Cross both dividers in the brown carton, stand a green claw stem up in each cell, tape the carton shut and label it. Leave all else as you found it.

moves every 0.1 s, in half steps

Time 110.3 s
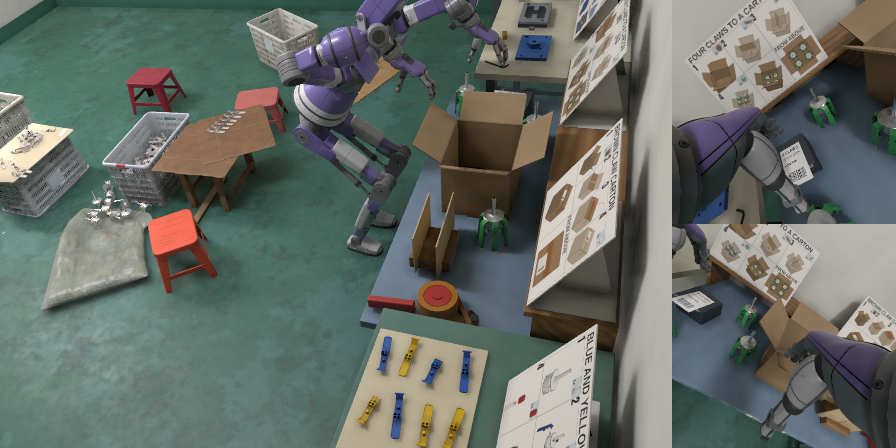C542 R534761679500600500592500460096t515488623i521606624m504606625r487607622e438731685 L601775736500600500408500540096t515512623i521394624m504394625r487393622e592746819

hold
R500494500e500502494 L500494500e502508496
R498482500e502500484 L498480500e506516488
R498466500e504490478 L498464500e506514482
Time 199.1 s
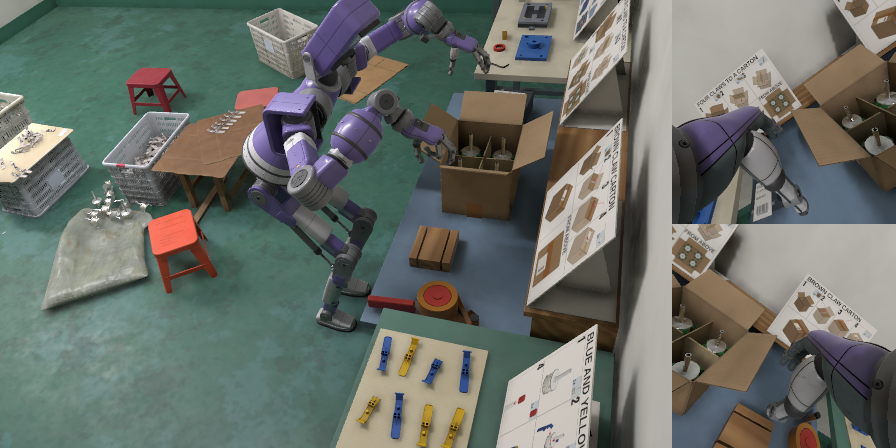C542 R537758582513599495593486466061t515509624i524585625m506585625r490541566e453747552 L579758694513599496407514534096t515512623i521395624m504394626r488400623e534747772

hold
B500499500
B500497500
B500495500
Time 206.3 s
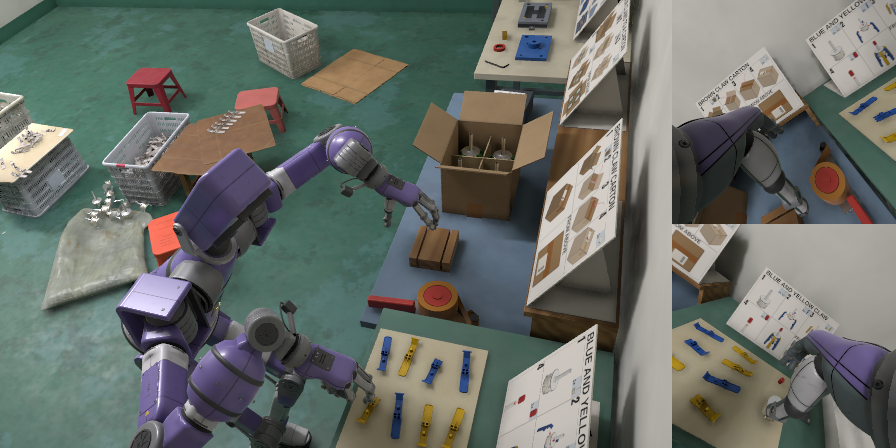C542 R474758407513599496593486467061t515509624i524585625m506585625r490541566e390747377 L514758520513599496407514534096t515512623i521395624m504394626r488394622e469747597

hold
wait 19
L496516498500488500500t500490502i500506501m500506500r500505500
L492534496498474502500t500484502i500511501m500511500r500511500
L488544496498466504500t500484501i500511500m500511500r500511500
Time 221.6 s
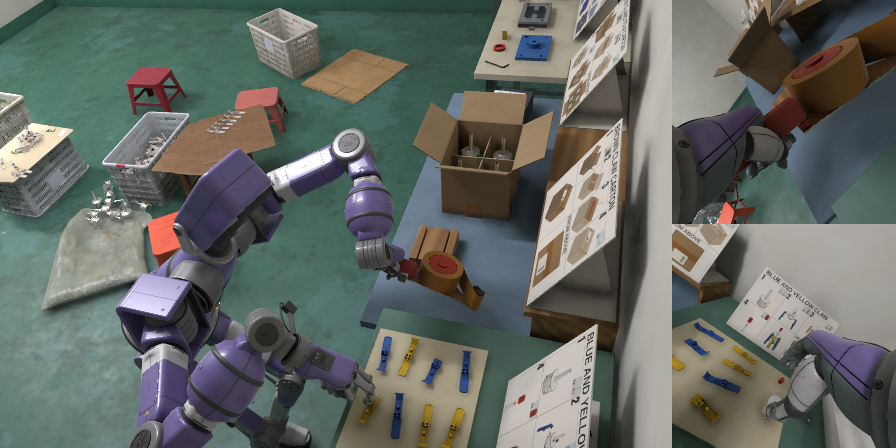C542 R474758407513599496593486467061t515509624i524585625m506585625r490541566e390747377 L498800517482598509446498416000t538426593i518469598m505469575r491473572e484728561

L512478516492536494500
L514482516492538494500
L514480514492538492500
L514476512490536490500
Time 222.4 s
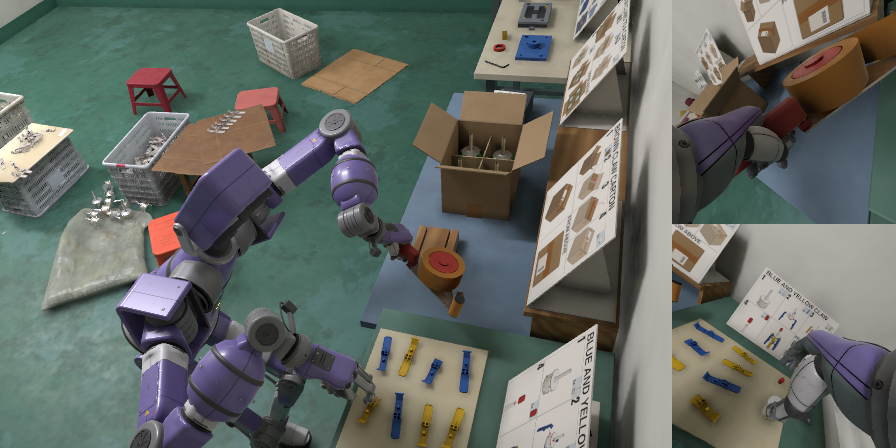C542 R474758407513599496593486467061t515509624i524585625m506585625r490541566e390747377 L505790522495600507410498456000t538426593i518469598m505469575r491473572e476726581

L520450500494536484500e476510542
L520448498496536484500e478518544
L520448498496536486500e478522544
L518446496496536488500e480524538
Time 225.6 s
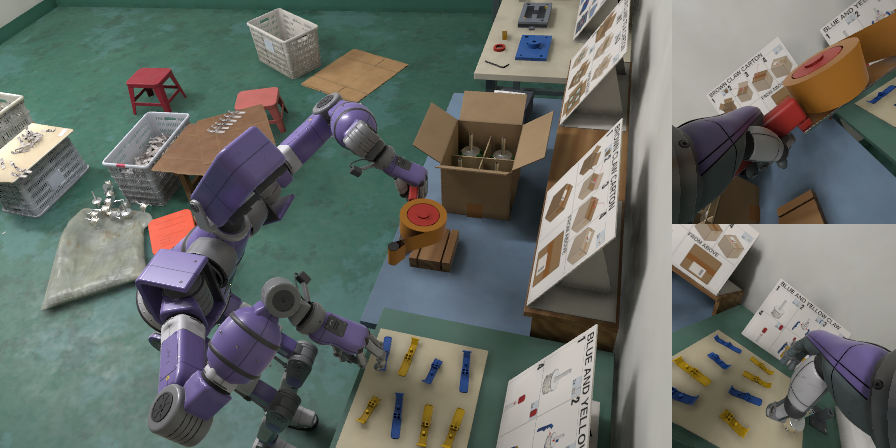C542 R480758426513599496593486467061t515509624i524585625m506585625r490541566e396747396 L521758539514599495407515534000t538426593i518469598m505469575r491473572e471735619

B500529500
B500530500
B500531500
B500533500
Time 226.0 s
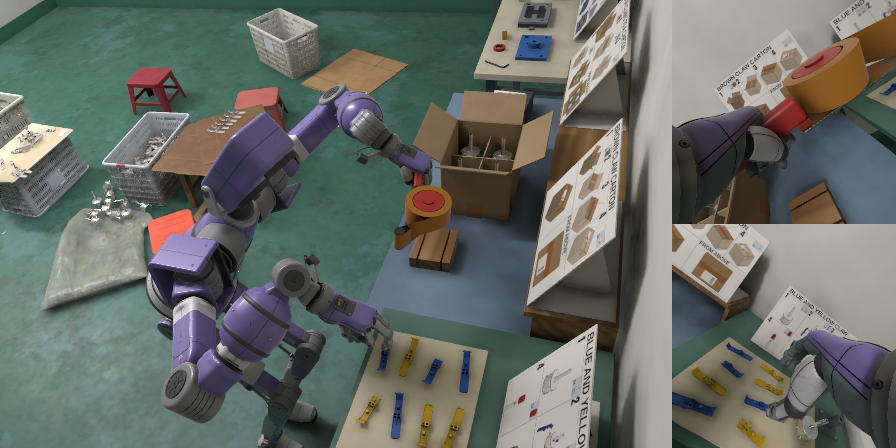C542 R485758438513599496593486467061t515509624i524585625m506585625r490541566e401747408 L525758550514599495407515534000t538426593i518469598m505469575r491473572e475735631

B500534500
B499535500
B499536500
B500537499
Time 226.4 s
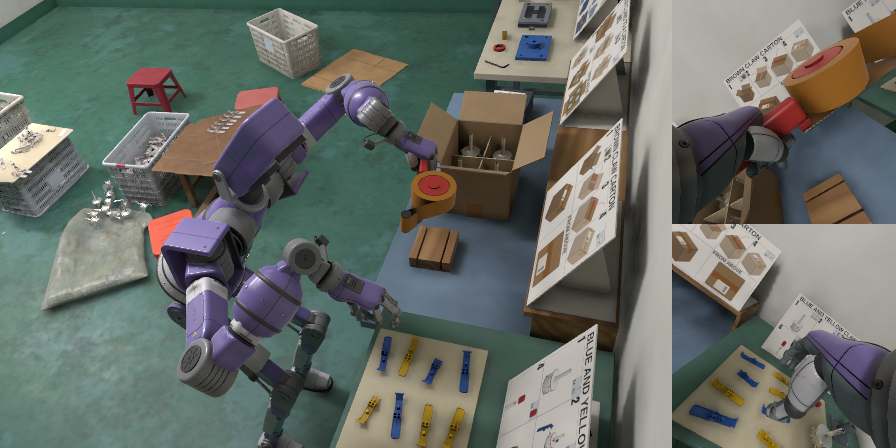C542 R490758452513599496593486467061t515509624i524585625m506585625r490541566e405747422 L530758564514599495407515534000t538426593i518469598m505469575r491473572e480735645

B500538499
B500539500
B500540500
B500541500
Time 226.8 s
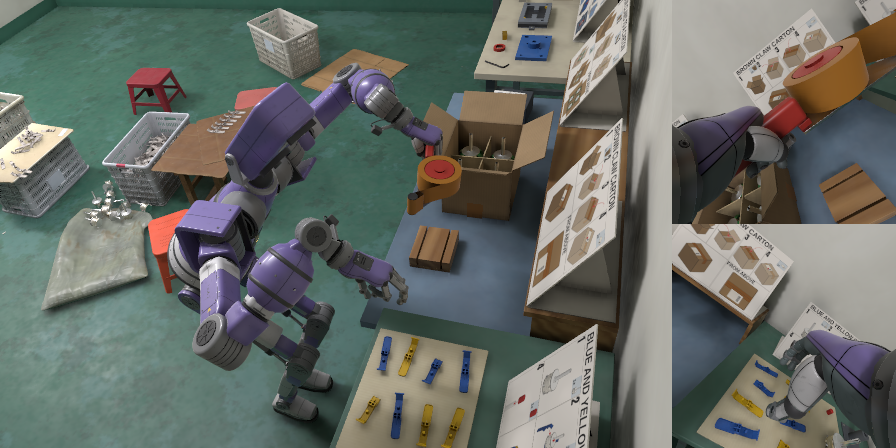C542 R495758467513599496593486467061t515509624i524585625m506585625r490541566e411747437 L535758579514599495407515534000t538426593i518469598m505469575r491473572e486735660

B499542500
B499542500
B500542500
B500541500
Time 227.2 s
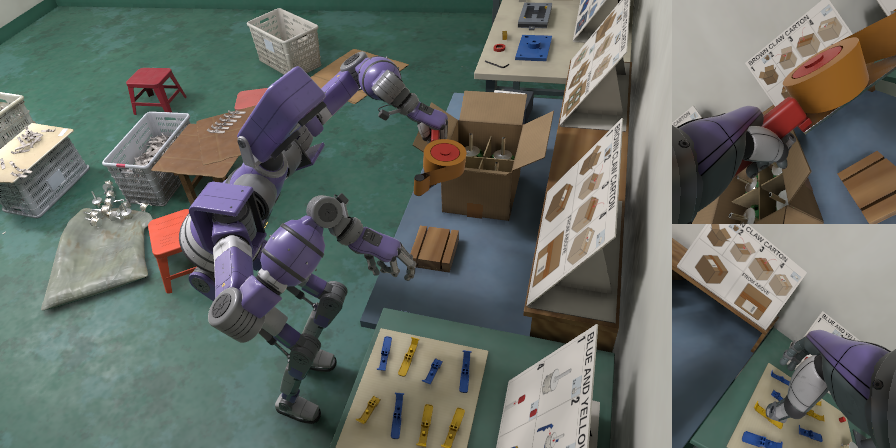C542 R501758484513599496593486467061t515509624i524585625m506585625r490541566e417747454 L541758596514599495407515534000t538426593i518469598m505469575r491473572e491735677

B500542500
B499542500
B499543500
B500542500
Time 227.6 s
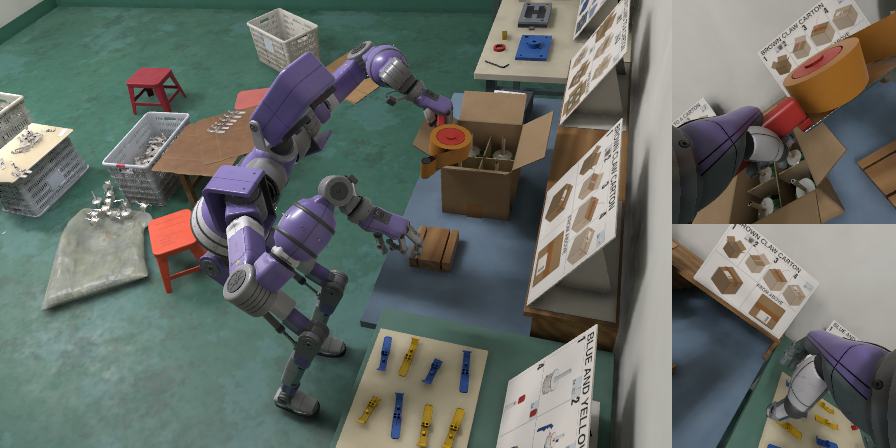C542 R507758500513599496593486467061t515509624i524585625m506585625r490541566e422747470 L547758612514599495407515534000t538426593i518469598m505469575r491473572e497735693

B500543500
B500543500
B500541500
B500541500
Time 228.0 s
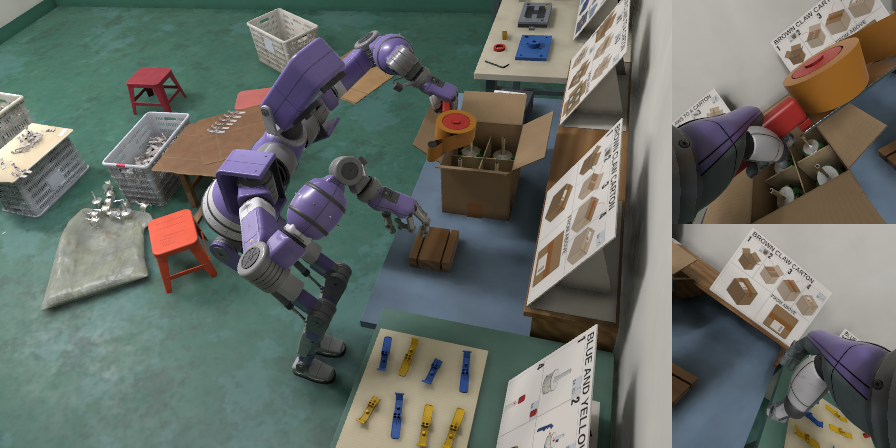C542 R513758517513599496593486467061t515509624i524585625m506585625r490541566e429747487 L553758629514599495407515534000t538426593i518469598m505469575r491473572e503735710

B499541500
B499541500
B500539499
B500537500
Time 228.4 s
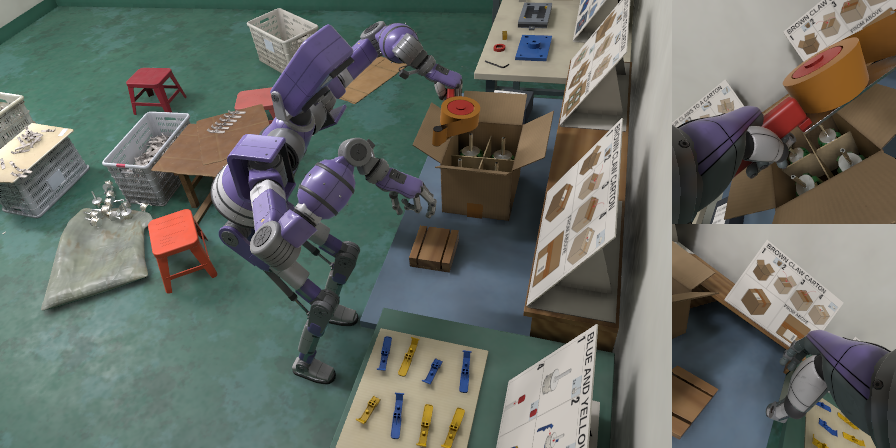C542 R518758533513599495593486467061t515509624i524585625m506585625r490541566e434747503 L559758645514599495407515534000t538426593i518469598m505469575r491473572e509735726

B500537500
B500536500
B500535500
B499534500
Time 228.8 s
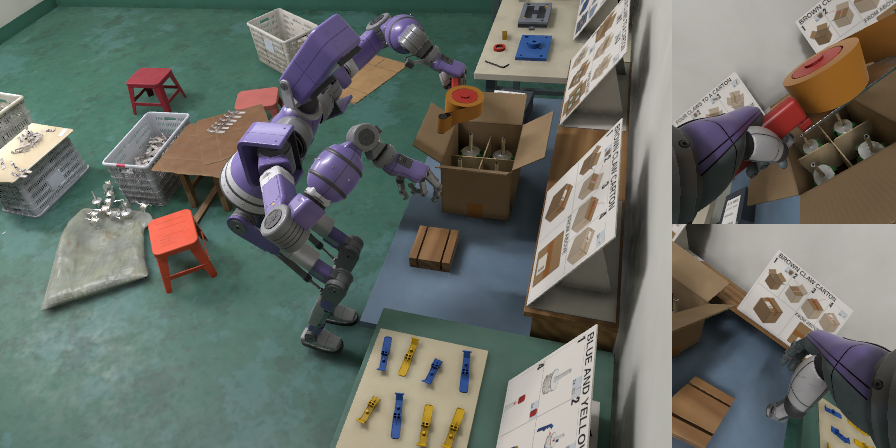C542 R524758547513599496593486467061t515509624i524585625m506585625r490541566e439747517 L564758659514599495407515534000t538426593i518469598m505469575r491473572e514735740

B499533500
B500532500
B500530500
B500529500
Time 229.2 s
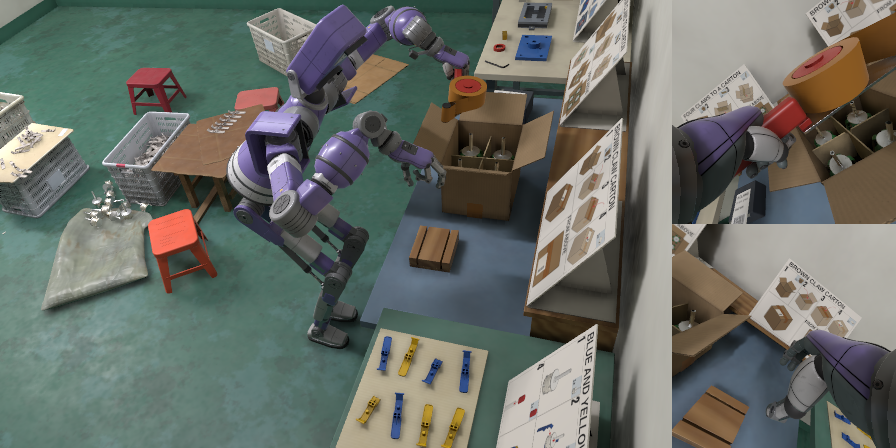C542 R528758560513599495593486467061t515509624i524585625m506585625r490541566e444747530 L568758672514599495407515534000t538426593i518469598m505469575r491473572e519735753

B500527500
B500525500
B500523500
B500522499
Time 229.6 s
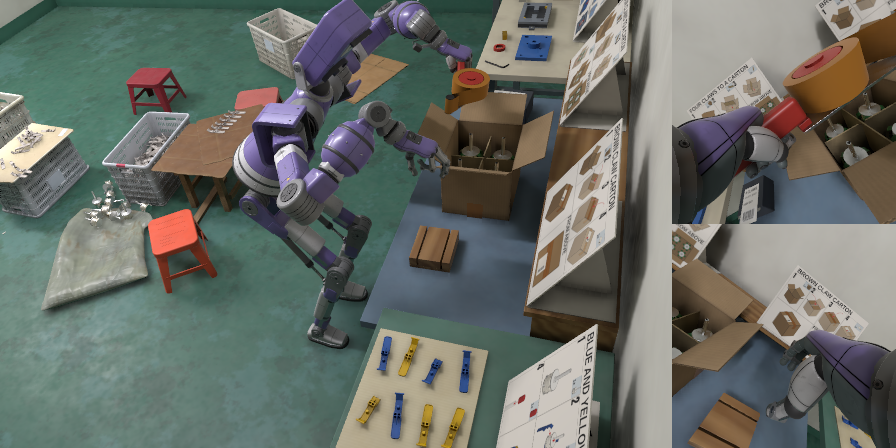C542 R532758570513599496593486467061t515509624i524585625m506585625r490541566e447747540 L572758682514599495407515534000t538426593i518469598m505469575r491473572e522735763

B500520499
B500518500
B499517501
B499515500
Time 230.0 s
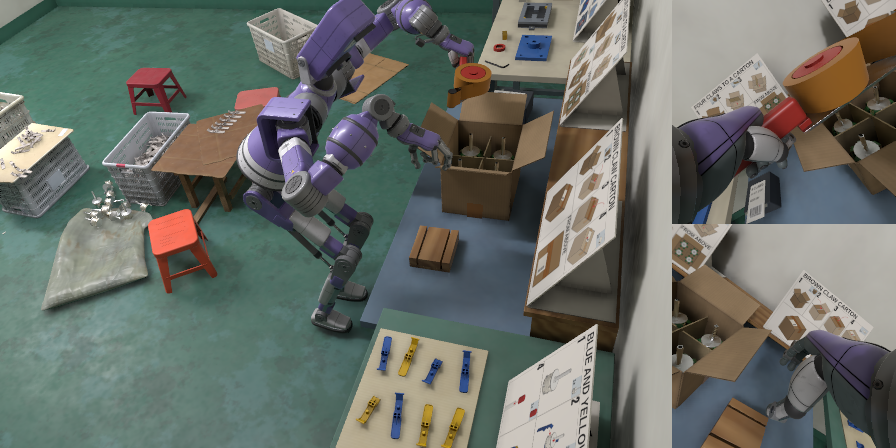C542 R534758577513599496593486467061t515509624i524585625m506585625r490541566e450747547 L575758689514599495407515534000t538426593i518469598m505469575r491473572e525735770

B500513500
B500510500
B500509500
B500507500
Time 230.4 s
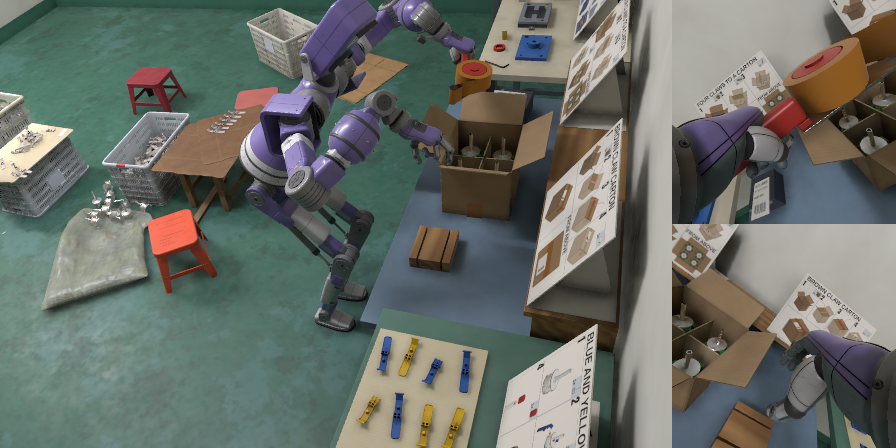C542 R536758581513599496593486467061t515509624i524585625m506585625r490541566e451747552 L576758693514599495407515534000t538426593i518469598m505469575r491473572e527735775

B500505500
hold
hold
hold
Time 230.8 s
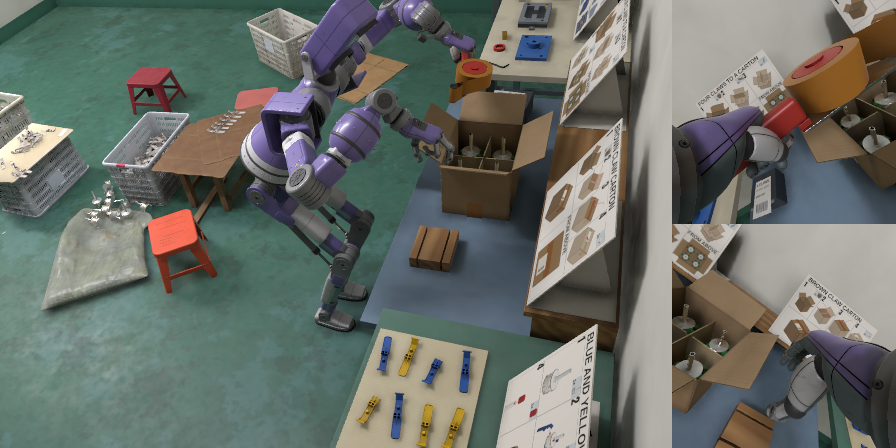C542 R536758583513599496593486467061t515509624i524585625m506585625r490541566e452747553 L577758695514599495407515534000t538426593i518469598m505469575r491473572e527735776

R502502500502488496500 L494502518496498512500
R504502502502474492500 L490510540496498522500
R506504502504466490500 L489518558496494530500
R506504502504464490500 L493522566494490532500
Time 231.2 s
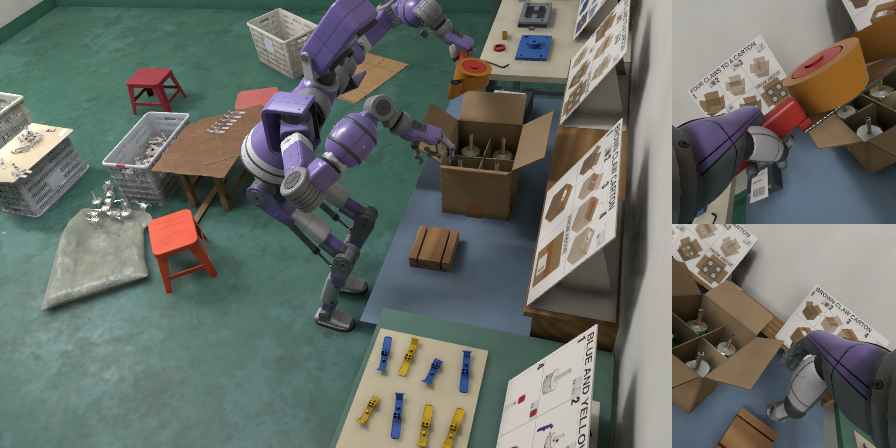C542 R537758583518598499597483481061t515509624i524585625m506585625r490541566e447748552 L575760701501600494405503532000t538426593i518469598m505469575r491473572e524737779

R508506500506464488500 L505530576494484532500
R508506500506462488500 L517534584492478528500
R508504500504464488500 L529538584492470520500
R508504500504464488500 L537540582492466512500
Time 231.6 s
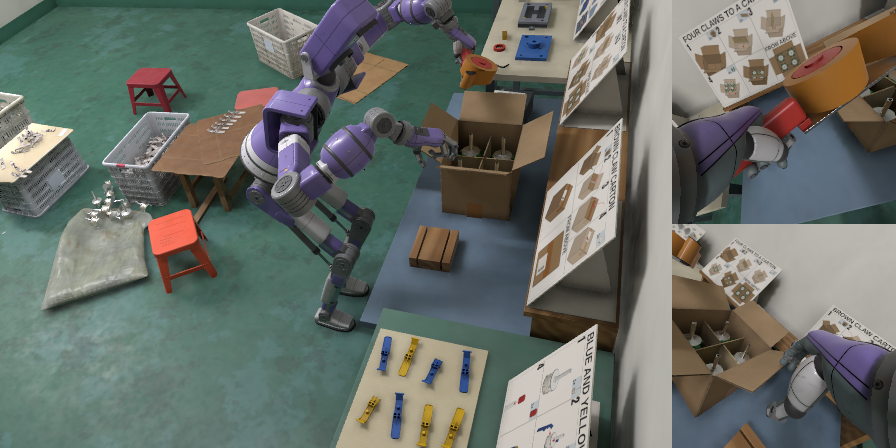C542 R539759584524597508597475506061t515509624i524585625m506585625r490541566e441751552 L577768718482598489403484517000t538426593i518469598m505469575r491473572e518742784

R508506502504464488500 L541542576492466508500
R508506500506462488500 L543548576494464508500
R508506500506462490500 L537562568498464504500
R508506500504462490500 L529576556506466500500
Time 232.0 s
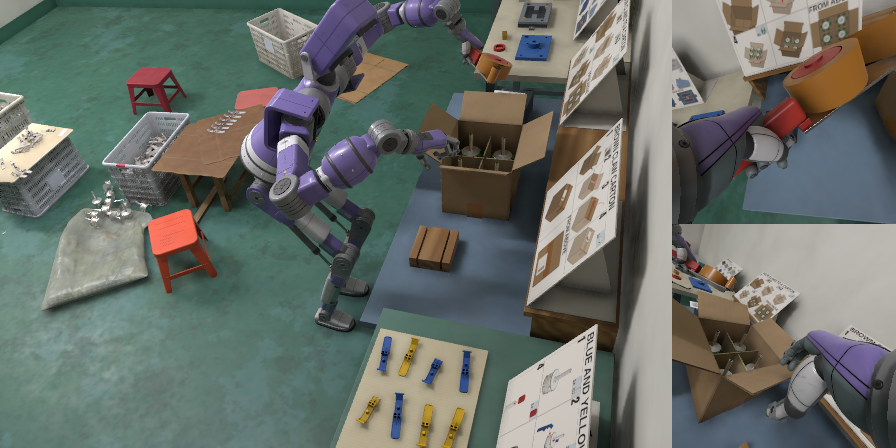C542 R541760584528594518591468527061t515509624i524585625m506585625r490541566e440753552 L584776732479596482402478496000t538426593i518469598m505469575r491473572e514746787

R508506500504462488500 L516590532514472494500
R508506500504462488500 L504598506520480490500
R508506500504464488500e526514502 L492598482526488488500e520508490
R510506502504462490500e534510502 L484598468530494486500e530504478
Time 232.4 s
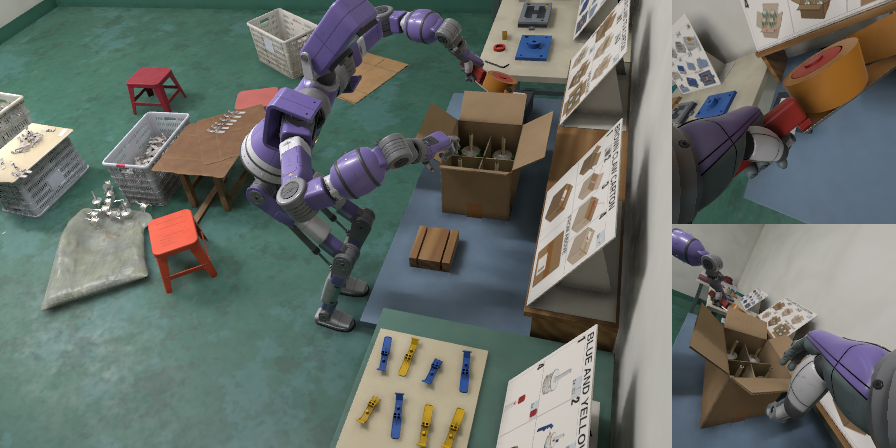C542 R543761585530591529577459549061t515509624i524585625m506585625r490541566e444756552 L587796738485598491405483476000t538426593i518469598m505469575r491473572e515749787

R510506500504464490500e540514504 L480594462530498486500
R510506500504462488500 L480594464528498486500
R510506500504464488500 L486580474518498488500
R510506502504462490500 L490568484510498492500
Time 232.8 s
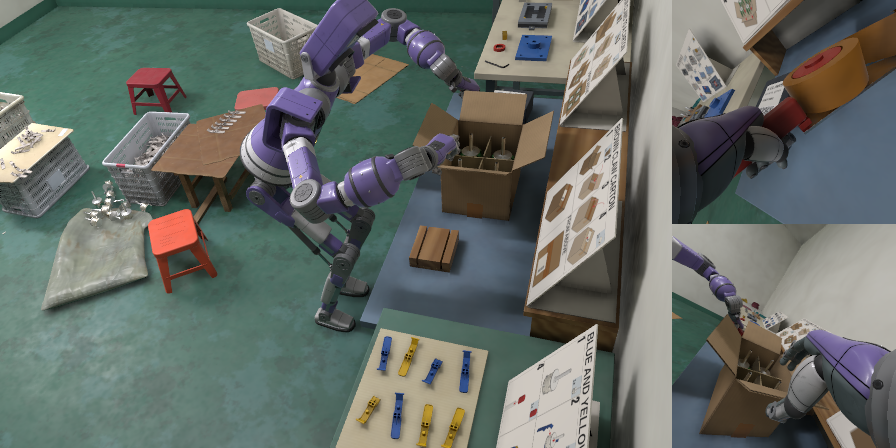C542 R545762585528587541555451568061t515509624i524585625m506585625r490541566e453760554 L584818731493599514404497471000t538426593i518469598m505469575r491473572e525751780

R508506502504466490500 L496552494
R508504502504472492500 L500544498500500498500
R504502502502484496500 L500532500
R500500500500494498500 L500524500
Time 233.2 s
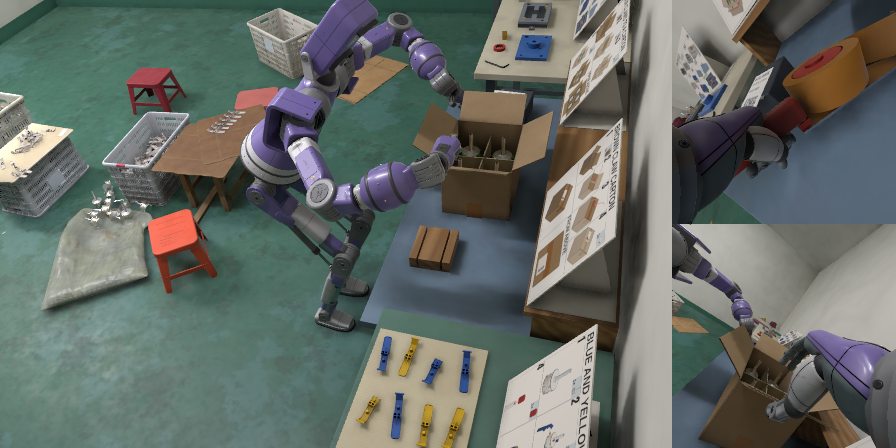C542 R546763586523585548538447576061t515509624i524585625m506585625r490541566e463762556 L583829730494598517405499470000t538426593i518469598m505469575r491473572e528754777

L500512500
hold
hold
L498500500500500498500t497486482m500499498
Lt500495494i500500499m500500499r500500499
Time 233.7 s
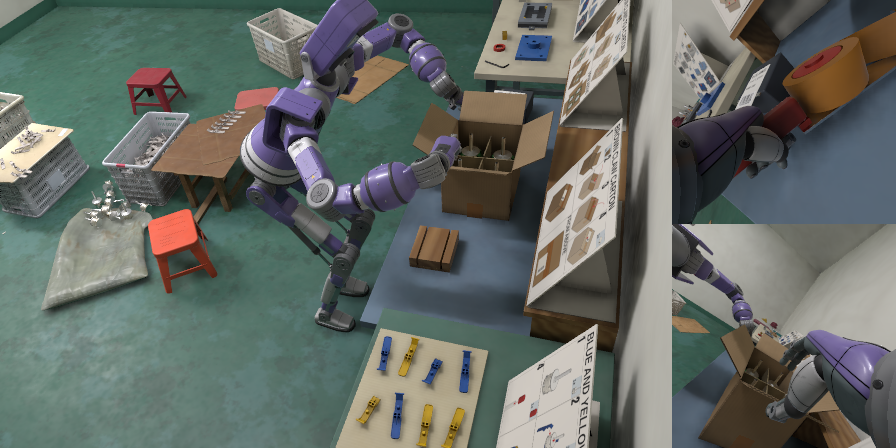C542 R546763586524585548538447576061t515509624i524585625m506585625r490541566e463762556 L583831730494598517405499470000t538426593i518469598m505469575r491473572e528755777

Lt500501500i500499500m500499500r500499500
L500498500t499501501i500499501m500499500r500499500
Lt499500500i500498502m500498501r499498501
Lt500499500i501498502m500497501r499497501
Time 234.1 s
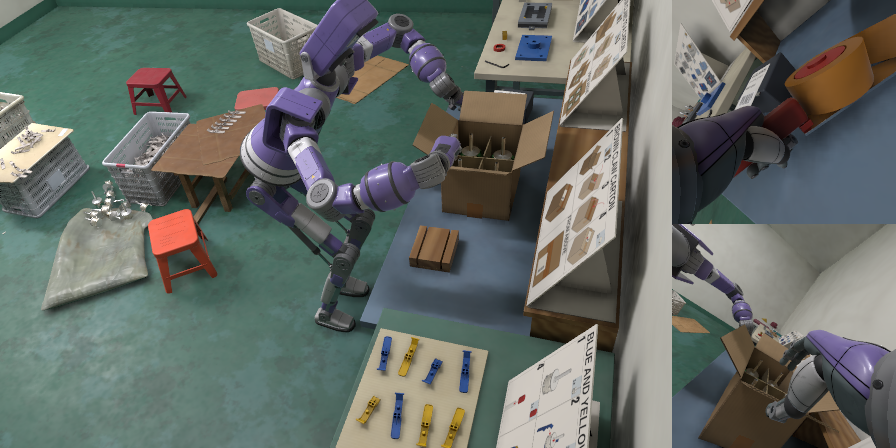C542 R546763586524585548538447576061t515509624i524585625m506585625r490541566e463762556 L583831730494598517405499470000t539430596i518468599m505469576r491473573e528755777

Lt498515512i503487511m500488521r498488522
Lt487536525i504472522m499471539r497464541
Lt479553525i503459523m499455543r498448542
Lt477560515i502466515m499473525r498460525
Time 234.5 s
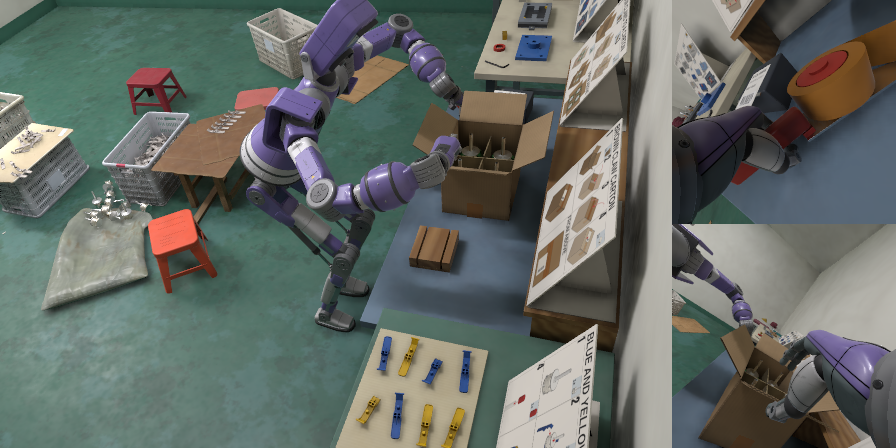C542 R546763586524585548538447576061t515509624i524585625m506585625r490541566e463762556 L583831730495598517405500470003t529460619i522442620m505444614r488442613e528755777

Lt486528505i499480505m500483509r499472509
Lt494504500i499495501m500494503r499492502
Lt499491500r500501501
Lm500496502
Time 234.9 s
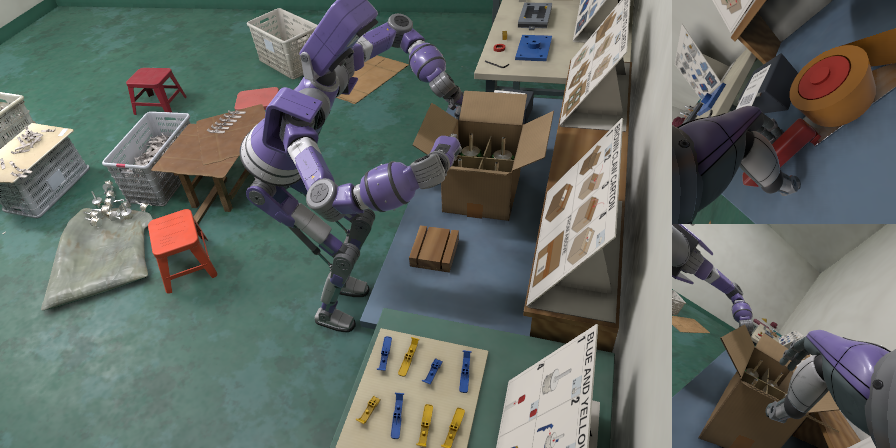C542 R546763586524585548538447576061t515509624i524585625m506585625r490541566e463762556 L583831730495599516405500470048t515487624i522423625m504426624r487417622e528755777

hold
hold
L500478500t500497500i499503500m500502500r500503500
L500454500t500496500m500501500r500503500
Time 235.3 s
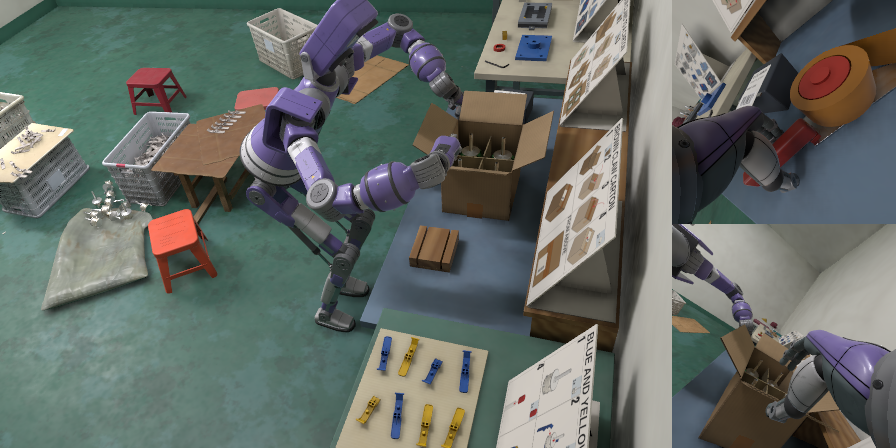C542 R546763586524585548538447576061t515509624i524585625m506585625r490541566e462762556 L583830730495598516405500470045t515484625i521423626m504424625r488422622e528754777

L500432496500502500500t501488498i499507499m500504499
L500420488500506500500t500497500i500502500m500501500e494474506
L502414468498516502500t500502500i500499500e500470500
L501414448498526502500
